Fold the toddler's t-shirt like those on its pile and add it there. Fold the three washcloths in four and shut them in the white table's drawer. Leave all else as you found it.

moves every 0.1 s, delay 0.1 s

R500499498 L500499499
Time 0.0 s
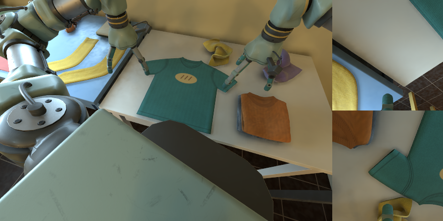C559 R572589335500600500418500557142t500418647i571541647m429541647e607538274 L467591356500600500582500443142t500582647i571459647m429459647e403553338 E534559

E492498
E470494
L500498498 E439488
E405481
E377476
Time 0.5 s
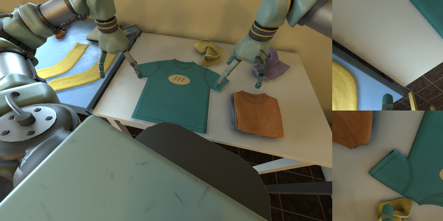C559 R562588340500600500414500551142t500418647i571541647m429541647e602537282 L456590354500600500586500449142t500582647i571459647m429459647e394552331 E528558

E358472
E350470
E354471
E370474
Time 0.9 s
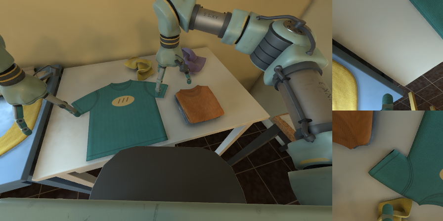C553 R500589355500600500400500502142t500418647i571541647m429541647e562538323 L400592316500600500600500497142t500582647i571459647m429459647e356554265 E497552

E396480
E431486
hold
hold
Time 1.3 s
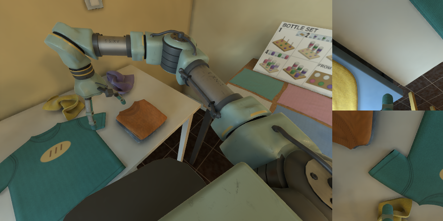C547 R441595337500600500413500451142t500418647i571541647m429541647e511544342 L374597253500600500587500549142t500582647i571459647m429459647e363559187 E469546

hold
hold
hold
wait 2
E491498
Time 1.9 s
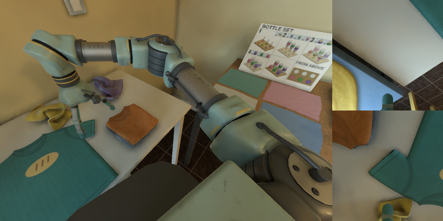C546 R430592333500600500418500443142t500418647i571541647m429541647e499541344 L373595242500600500582500557142t500582647i571459647m429459647e367557176 E466546

E467493
E433485
E400477
E377471
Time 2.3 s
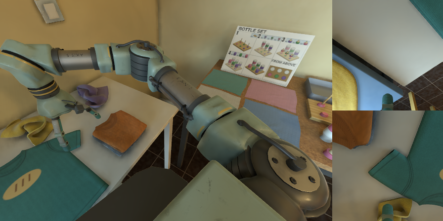C545 R420593324500600500424500435142t500418647i571541647m429541647e487542343 L372595228500600500576500565142t500582647i571459647m429459647e374557161 E456544

E369469
E378471
E402477
E438486
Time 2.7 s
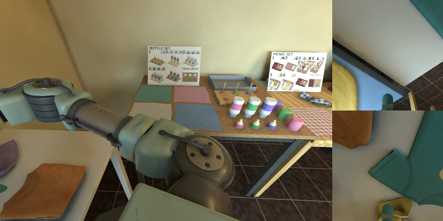C537 R387595268500600500468500405142t500418647i571541647m429541647e436544318 L395598161500600500532500595142t500582647i571459647m429459647e430560104 E426537

hold
hold
hold
hold
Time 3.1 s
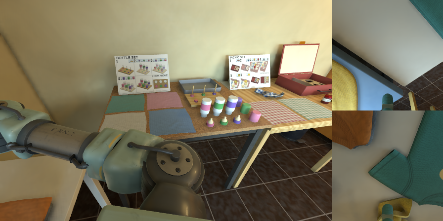C535 R377596244500600500488500401142t500418647i571541647m429541647e414545303 L406599140500600500512500599142t500582647i571459647m429459647e452560092 E417535

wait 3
E508500
E524500
E545500
E569500
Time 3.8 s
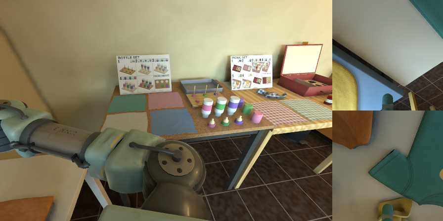C535 R377596245500600500487500401142t500418647i571541647m429541647e415545304 L405599141500600500513500599142t500582647i571459647m429459647e451560093 E419534

E593500
E615500
E635500
E652500
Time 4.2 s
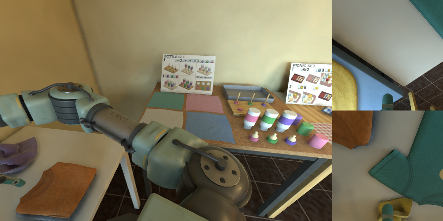C534 R391596278500600500459500409142t500418647i571541647m429541647e445545324 L389599171500600500541500591142t500582647i571459647m429459647e419561112 E438534

E666500
E677500
E684500
E687500
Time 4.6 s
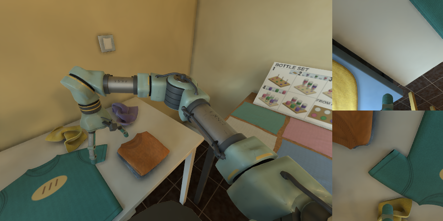C534 R441597338500600500412500453142t500418647i571541647m429541647e511546341 L374599254500600500588500547142t500582647i571459647m429459647e361561189 E477534

E687500
E683500
E675500
E663500
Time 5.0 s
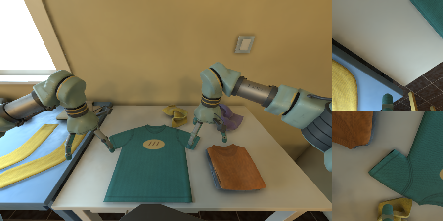C534 R533593345500600500404500529142t500418647i571541647m429541647e585542298 L427596334500600500596500471142t500582647i571459647m429459647e371558297 E523534

E648500
E630500
E610500
E587500
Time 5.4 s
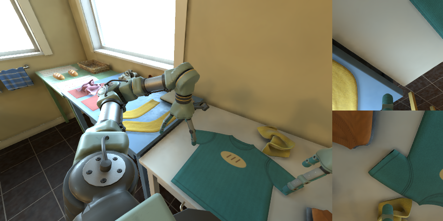C535 R604597295500600500445500583142t500418647i571541647m429541647e614546225 L515599355500600500555500416142t500582647i571459647m429459647e449561361 E561534

E562500
E537500
hold
hold
